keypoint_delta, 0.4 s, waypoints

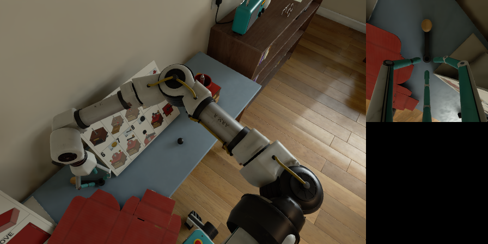R -312 859 267, -1 100 0, 48 0 88, 40, tips 0 -26 200, 23 14 200, -23 13 200. Base. Camera 919, 2 85 53, 100 -3 0

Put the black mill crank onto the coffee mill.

R498548501507500502501500495t500501500i500500500m500500500 B500500500
